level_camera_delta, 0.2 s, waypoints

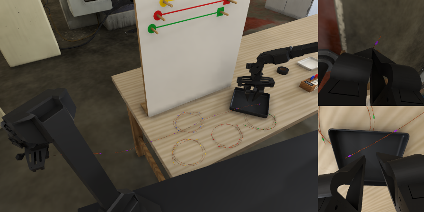R 395 655 751, -1 100 -4, -100 -1 10, 22. L -442 640 446, -12 96 25, -32 -28 91, 0. Camera 1476, -3 67 74, 100 5 0

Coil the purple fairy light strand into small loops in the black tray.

R493506493499547498500 L500500500500500500500
